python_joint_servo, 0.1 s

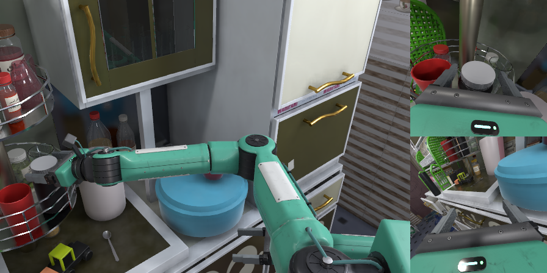R joints 52 -4 -91 85 -154 9 -144, 412 365 74, 7 98 -16, 98 -10 -16, 106. L joints 87 11 91 95 159 31 -69, 414 898 309, 22 95 -21, 97 -23 1, 93. Torso joints 733. Camera -328 385 898, 84 9 -53, 11 -99 0
right.servo_j([0.916, -0.072, -1.593, 1.477, -2.683, 0.154, -2.510])
right.gripper.move(0.106)
left.servo_j([1.521, 0.199, 1.594, 1.650, 2.770, 0.548, -1.206])
left.gripper.move(0.093)
torso.move(0.733)

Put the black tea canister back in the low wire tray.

right.servo_j([0.915, -0.071, -1.592, 1.478, -2.684, 0.154, -2.511])
left.servo_j([1.526, 0.192, 1.591, 1.660, 2.765, 0.551, -1.206])
